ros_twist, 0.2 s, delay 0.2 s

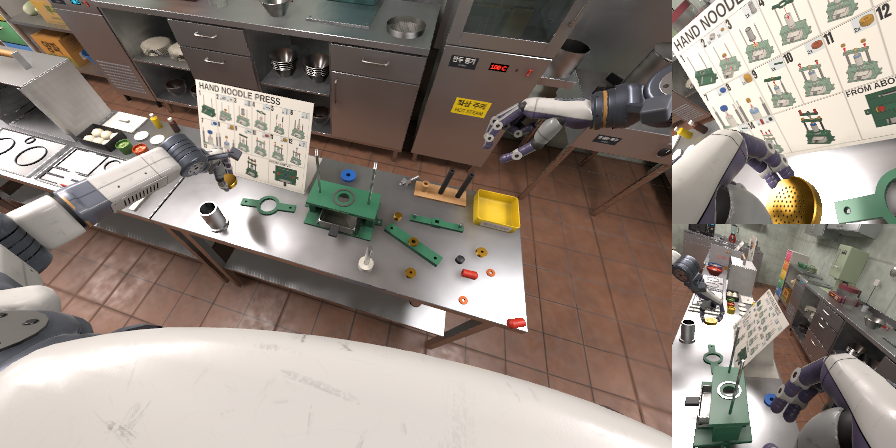R 565 -249 1144, -15 42 -90, 59 76 26, 26, tips 15 26 124, 24 67 125, 7 67 125, -10 40 66, -21 39 60. L 591 423 910, 1 0 -100, -95 -31 -1, 48, tips 15 -14 124, 24 -77 126, 6 -78 126, -10 -42 56, -22 -41 52. Base. Head 9 58. Camera 119 11 1502, 52 8 -85, 16 -99 0

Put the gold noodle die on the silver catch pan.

right_twist: {linear: {x: 0.000, y: 0.000, z: 0.000}, angular: {x: 0.00, y: 0.00, z: 0.00}}
right_gripper: {position: 0.027}
right_thumb: {thumb_x: 0.000, thumb_y: 0.000, thumb_z: 0.000}
right_index: {index_x: 0.000, index_y: 0.000, index_z: 0.000}
right_middle: {middle_x: 0.000, middle_y: 0.000, middle_z: 0.000}
right_ring: {ring_x: 0.000, ring_y: 0.000, ring_z: 0.000}
right_little: {little_x: 0.000, little_y: 0.000, little_z: 0.000}
left_twist: {linear: {x: -0.087, y: -0.184, z: 0.117}, angular: {x: 0.01, y: 0.01, z: -0.37}}
left_gripper: {position: 0.033}
left_thumb: {thumb_x: 0.000, thumb_y: 0.000, thumb_z: 0.000}
left_index: {index_x: 0.000, index_y: 0.000, index_z: 0.000}
left_middle: {middle_x: 0.000, middle_y: 0.000, middle_z: 0.000}
left_ring: {ring_x: 0.000, ring_y: 0.000, ring_z: 0.000}
left_little: {little_x: 0.000, little_y: 0.000, little_z: 0.000}
cmd_vel: {linear: {x: 0.000, y: 0.000}, angular: {z: 0.00}}
head: {pan: 0.00, tilt: 0.00}
